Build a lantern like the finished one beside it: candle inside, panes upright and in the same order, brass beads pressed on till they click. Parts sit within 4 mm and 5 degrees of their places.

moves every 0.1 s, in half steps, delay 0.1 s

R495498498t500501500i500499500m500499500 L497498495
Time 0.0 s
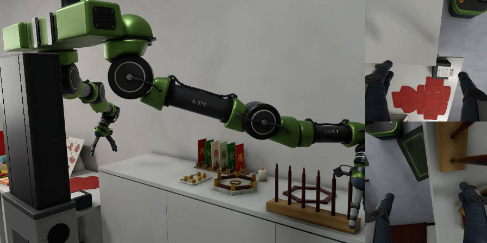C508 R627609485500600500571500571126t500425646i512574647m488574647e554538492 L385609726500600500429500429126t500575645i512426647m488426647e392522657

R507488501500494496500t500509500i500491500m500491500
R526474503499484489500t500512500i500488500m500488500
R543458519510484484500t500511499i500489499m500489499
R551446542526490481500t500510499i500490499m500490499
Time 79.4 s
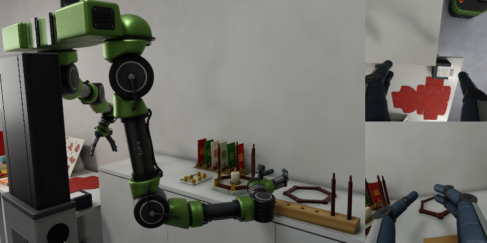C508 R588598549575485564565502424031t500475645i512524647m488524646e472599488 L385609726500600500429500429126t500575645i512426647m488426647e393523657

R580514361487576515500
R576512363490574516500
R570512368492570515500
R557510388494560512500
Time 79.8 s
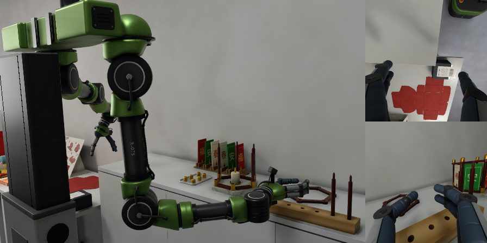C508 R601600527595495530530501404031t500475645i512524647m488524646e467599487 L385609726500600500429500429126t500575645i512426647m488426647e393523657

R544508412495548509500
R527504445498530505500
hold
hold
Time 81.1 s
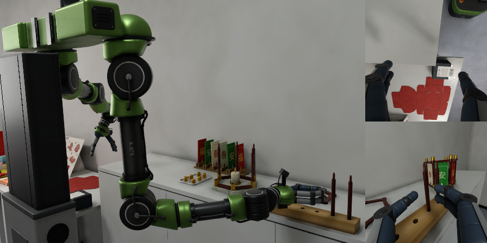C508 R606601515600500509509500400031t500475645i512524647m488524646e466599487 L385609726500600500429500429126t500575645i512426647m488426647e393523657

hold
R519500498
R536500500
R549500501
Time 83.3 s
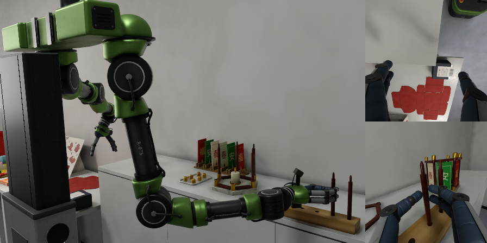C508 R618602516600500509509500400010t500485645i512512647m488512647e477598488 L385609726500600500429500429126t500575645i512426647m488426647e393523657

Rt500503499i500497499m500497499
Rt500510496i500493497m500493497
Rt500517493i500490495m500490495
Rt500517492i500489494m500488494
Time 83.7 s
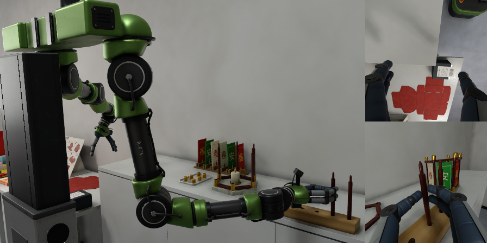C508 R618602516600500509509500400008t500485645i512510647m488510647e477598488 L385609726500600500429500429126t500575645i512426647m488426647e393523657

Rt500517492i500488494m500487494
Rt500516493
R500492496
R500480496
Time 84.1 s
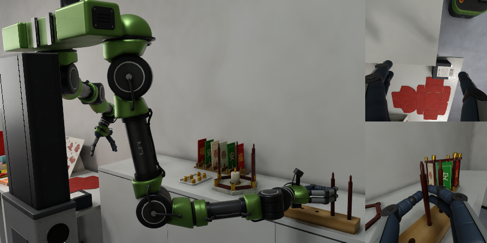C508 R618602516600500509509500400006t500487644i512510646m488510646e477598488 L385609726500600500429500429126t500575645i512426647m488426647e393523657

R500462496
R499444498
R499432498
R499428498
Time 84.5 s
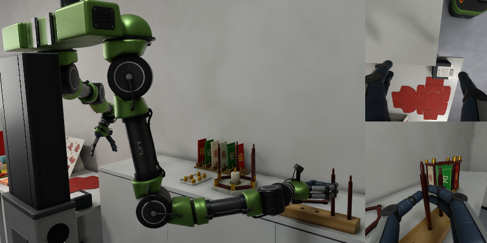C508 R618597516600500509509500400006t500487644i512510646m488510646e477598488 L385609726500600500429500429126t500575645i512426647m488426647e393523657

R498442496
R500464496
R500484496
hold
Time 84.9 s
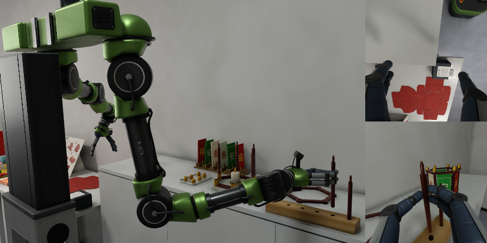C508 R617587516600500509509500400006t500487644i512510646m488510646e478598488 L385609726500600500429500429126t500575645i512426647m488426647e393523657

hold
hold
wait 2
R484498517500494500500
R464494540500488500500
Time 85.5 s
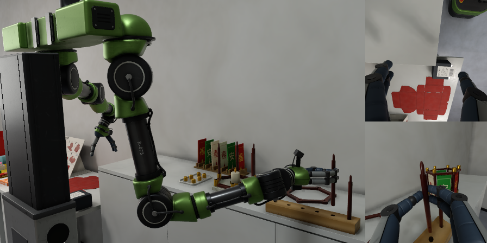C508 R618587516600500509509500400006t500487644i512510646m488510646e478598488 L385609726500600500429500429126t500575645i512426647m488426647e393523657

R437490568503480501500
R418484588503474501500
R406484603503468501500
R400482611502466499500
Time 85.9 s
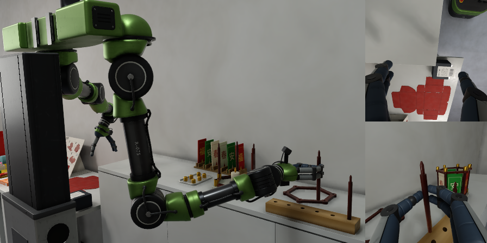C508 R608585528598501519519501402006t500487644i512510646m488510646e473599488 L385609726500600500429500429126t500575645i512426647m488426647e393523657

R398482611500464500500
R398482611500464500500
R398482610500464500500
R396482611502464499500
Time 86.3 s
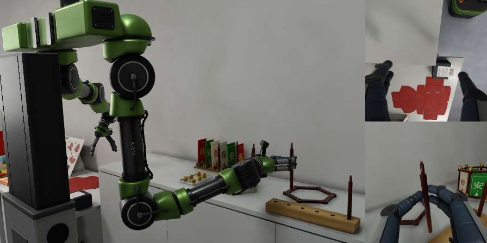C508 R591582547593501538538501407006t500487644i512510646m488510646e465599487 L385609726500600500429500429126t500575645i512426647m488426647e393523657

R396482611502462499500
R393482610502462499500
R395482609501462497500
R392482608503462496500
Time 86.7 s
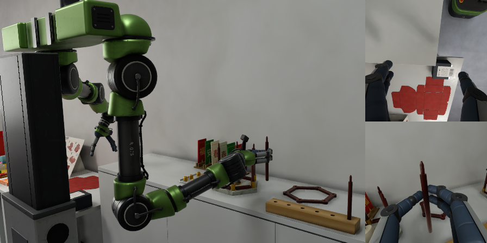C508 R572579569582500558558502418006t500487644i512510646m488510646e461599485 L385609726500600500429500429126t500575645i512426647m488426647e393523657

R394486607504462498500
R397490603502464499500
R409498591500470500500
R425510574496478502500
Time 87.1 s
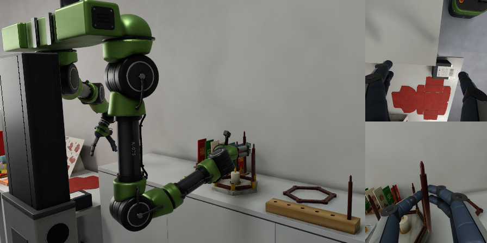C508 R555578587569499572572502431006t500487644i512510646m488510646e462599484 L385609726500600500429500429126t500575645i512426647m488426647e393523657

R450524549496486502500
R472534525496492502500
R488528508
R496516500
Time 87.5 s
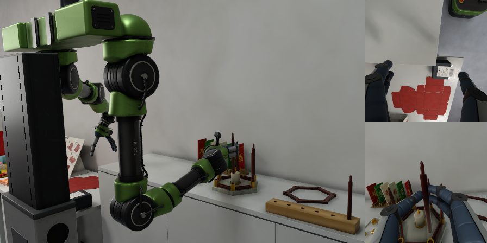C508 R549582593565501576576501435006t500487644i512510646m488510646e462599484 L385609726500600500429500429126t500575645i512426647m488426647e393523657

hold
hold
hold
hold
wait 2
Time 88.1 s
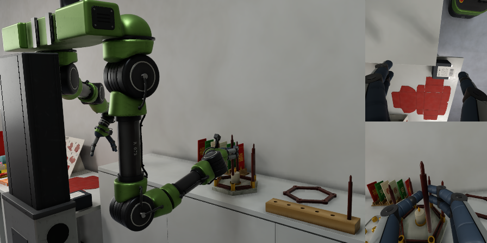C508 R549583593564501577577501436006t500487644i512510646m488510646e462599484 L385609726500600500429500429126t500575645i512426647m488426647e393523657

hold
R500498496
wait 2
R501512497
R501526497
R501536497
R501538497
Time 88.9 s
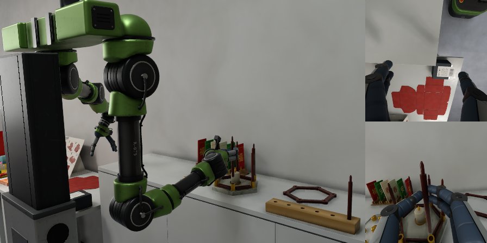C508 R549585594564501577577501436006t500487644i512510646m488510646e462599484 L385609726500600500429500429126t500575645i512426647m488426647e393523657

R501534497
R501528497t500515494i500487495m500486494
R500522496
R500518496
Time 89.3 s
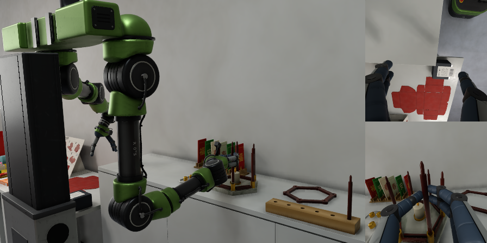C508 R549591594564501577577501436006t500487645i512510646m488510646e461599483 L385609726500600500429500429126t500575645i512426647m488426647e393523657

hold
hold
hold
hold
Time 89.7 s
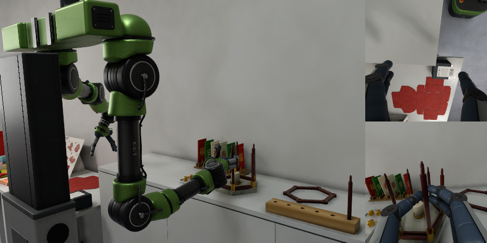C508 R549593594564501577577501436006t500487645i512510646m488510646e461599483 L385609726500600500429500429126t500575645i512426647m488426647e393523657

R501492497
R501482497
R501466497
R500456496
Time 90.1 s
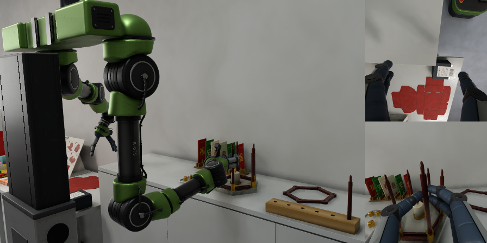C508 R549591594564501577577501436006t500487645i512510646m488510646e461599483 L385609726500600500429500429126t500575645i512426647m488426647e393523657

R500452496
R500454496
R498468496
hold
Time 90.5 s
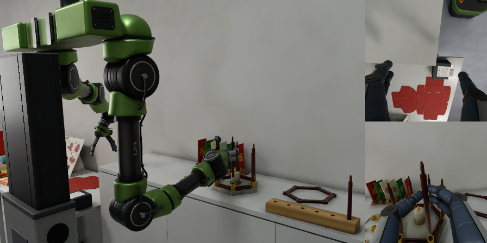C508 R549584593564501577577501436006t500487645i512510646m488510646e462599484 L385609726500600500429500429126t500575645i512426647m488426647e393523657

hold
R501498497
R501498497
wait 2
R501512497
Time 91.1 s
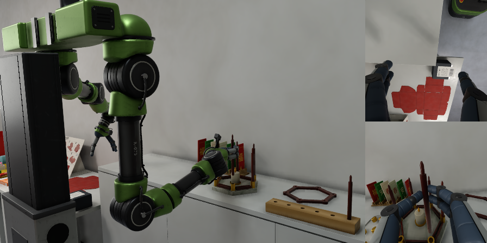C508 R549583594564501577577501436006t500487645i512510646m488510646e462599484 L385609726500600500429500429126t500575645i512426647m488426647e393523657

R502526499
R502538499
R501540497
R501536497
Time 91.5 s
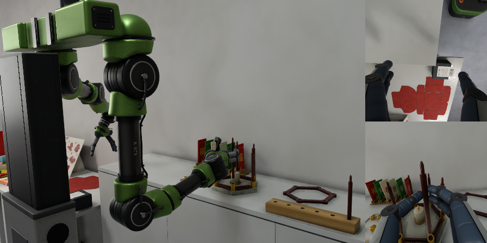C508 R549587594564501577577501436006t500487645i512510646m488510646e462599484 L385609726500600500429500429126t500575645i512426647m488426647e393523657

R500528496
R498522496
R498518496
hold
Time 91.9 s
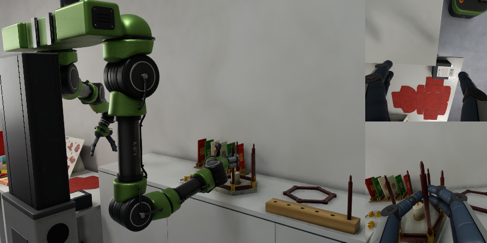C508 R549592594564501577577501436006t500487645i512510646m488510646e461599483 L385609726500600500429500429126t500575645i512426647m488426647e393523657

hold
R501500497
hold
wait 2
R500516496
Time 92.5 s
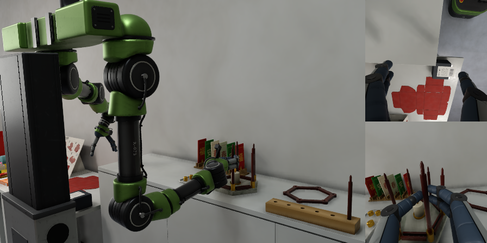C508 R549593594564501577577501436006t500487645i512510647m488510646e461599483 L385609726500600500429500429126t500575645i512426647m488426647e393523657

R500530496
R500538496
R501532497
hold
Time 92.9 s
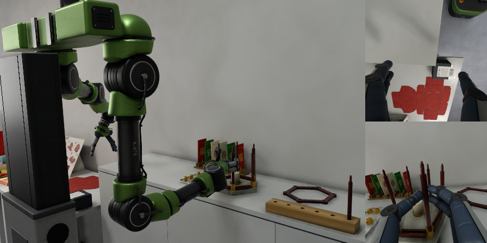C508 R549597594564501577577501436006t500487645i512510647m488510646e461599483 L385609726500600500429500429126t500575645i512426647m488426647e393523657

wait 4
Rt500511496i500490496m500489496
Rt500504499i500496499m500496499
Rt500499500i500501500m500501500
Rt500498500i500502500m500502500
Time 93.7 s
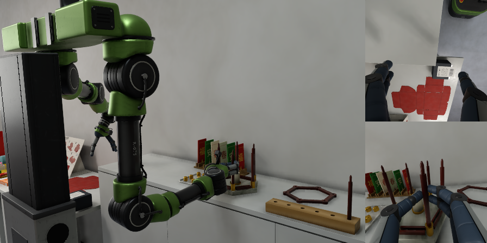C508 R549599594564501577577501436008t500486645i512511647m488511647e461599483 L385609726500600500429500429126t500575645i512426647m488426647e393523657

Rt500497500i500503500m500503500
Rt500496500i500504500m500504500
Rt500490500i500512500m500511500
Rt500493500
Rt500495500
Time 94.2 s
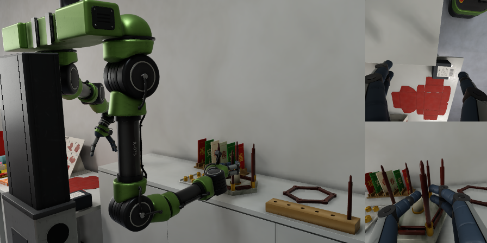C508 R549599594564501577577501436024t500478645i512519647m488519647e461599483 L385609726500600500429500429126t500575645i512426647m488426647e393523657

R498500496
hold
Rm500501500
hold
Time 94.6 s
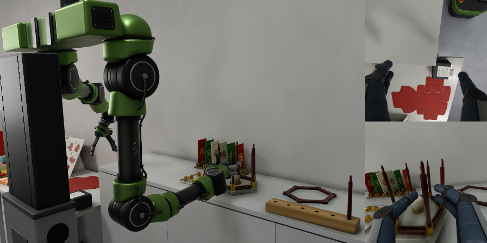C508 R549599594564501577577501436032t500475645i512524647m488523647e461599483 L385609726500600500429500429126t500575645i512426647m488426647e393523657

hold
hold
hold
R489486481
